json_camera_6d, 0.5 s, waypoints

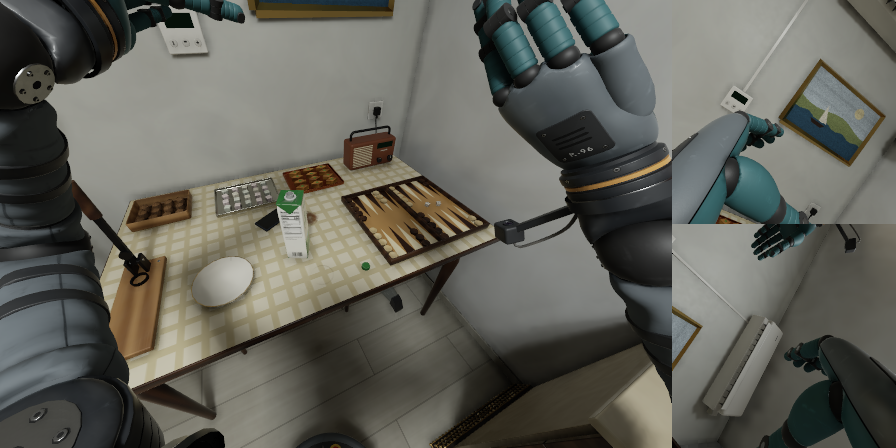R 190 -184 217, 12 -97 23, -93 -19 -32, 96, tips 15 -12 123, 21 106 124, 4 106 125, -13 107 122, -28 104 102. L -154 -269 255, 62 -47 62, 71 67 -20, 96, tips 15 12 123, 21 -106 124, 4 -106 125, -13 -107 122, -28 -104 102. Camera 580, 0 -74 -68
{"right": {"position": [0.190, -0.184, 0.217], "rotation": [-0.355, 0.176, 0.918, -0.927, -0.190, -0.322], "gripper": 0.096, "thumb": [0.015, -0.012, 0.123], "index": [0.021, 0.106, 0.124], "middle": [0.004, 0.106, 0.125], "ring": [-0.013, 0.107, 0.122], "little": [-0.028, 0.104, 0.102]}, "left": {"position": [-0.154, -0.269, 0.255], "rotation": [0.326, -0.570, -0.754, 0.710, 0.675, -0.203], "gripper": 0.096, "thumb": [0.015, 0.012, 0.123], "index": [0.021, -0.106, 0.124], "middle": [0.004, -0.106, 0.125], "ring": [-0.013, -0.107, 0.122], "little": [-0.028, -0.104, 0.102]}}

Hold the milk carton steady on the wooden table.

{"right": {"position": [0.147, -0.165, 0.312], "rotation": [-0.872, 0.456, 0.178, -0.479, -0.720, -0.503], "gripper": 0.096, "thumb": [0.015, -0.012, 0.123], "index": [0.021, 0.106, 0.124], "middle": [0.004, 0.106, 0.125], "ring": [-0.013, 0.107, 0.122], "little": [-0.028, 0.104, 0.102]}, "left": {"position": [-0.154, -0.269, 0.255], "rotation": [0.326, -0.569, -0.755, 0.709, 0.675, -0.203], "gripper": 0.096, "thumb": [0.015, 0.012, 0.123], "index": [0.021, -0.106, 0.124], "middle": [0.004, -0.106, 0.125], "ring": [-0.013, -0.107, 0.122], "little": [-0.028, -0.104, 0.102]}}
